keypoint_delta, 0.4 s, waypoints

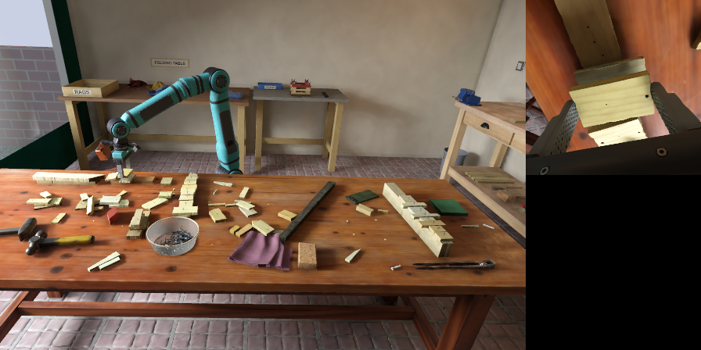R -652 717 1470, 0 100 0, -1 0 -100, 82. Base. Camera 1543, 2 44 90, 100 -4 0

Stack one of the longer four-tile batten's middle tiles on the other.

R508516500500500490500500510 B500500500
